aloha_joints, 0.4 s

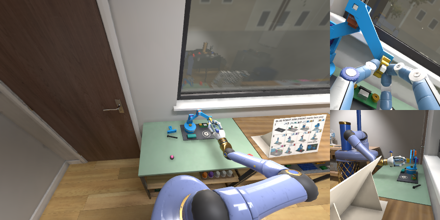R joints 87 85 46 104 98 53 -102, 583 -277 966, 98 10 14, 10 -99 3, 8, tips 0 -18 151, 6 6 145, -6 6 145. Torso joints 590. Base. Camera 23 144 1622, 75 -6 -66, -8 -100 0
[1.517, 1.477, 0.807, 1.812, 1.712, 0.923, -1.778, 0.05, 0.000, -0.018, 0.151, 0.006, 0.006, 0.145, -0.006, 0.006, 0.145, 0.590, 0.000, 0.000, 0.000]

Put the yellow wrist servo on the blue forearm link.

[1.517, 1.473, 0.810, 1.818, 1.719, 0.920, -1.784, 0.00, 0.000, 0.002, 0.142, -0.001, -0.006, 0.138, 0.002, -0.006, 0.138, 0.590, 0.000, 0.000, 0.000]
